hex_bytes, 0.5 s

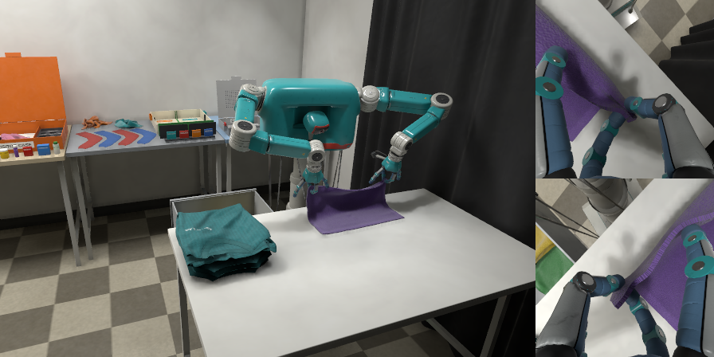R 205 690 1525, 2 94 34, 37 31 -88, 0, tips 0 -9 120, 76 0 122, 0 4 118, -75 0 121. L 557 688 1661, -12 95 29, -34 -31 89, 0, tips 0 9 121, 76 0 121, 0 -5 119, -76 0 122. Base. Camera 1615, 1 39 92, 100 -3 0

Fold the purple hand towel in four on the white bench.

7DB9638848317D47E6FF18008008008008008008008008008008008007FC6C089F7B07DE7FAFFF800800800800800800800800800800800800800800800
